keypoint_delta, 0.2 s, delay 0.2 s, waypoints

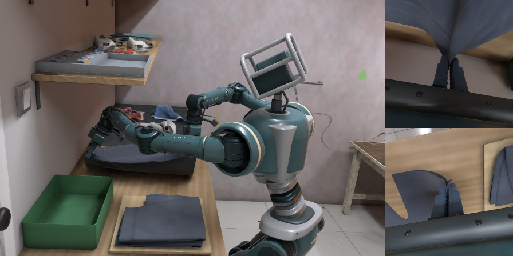R 36 560 1403, 0 100 -9, 8 -9 -99, 4. L -405 620 1455, -48 88 -4, 7 -1 -100, 6. Base. Camera 1516, 2 31 95, 100 -6 0

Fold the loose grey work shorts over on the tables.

R498473533500500490500496482 L501485514494498496494498504 B500500500
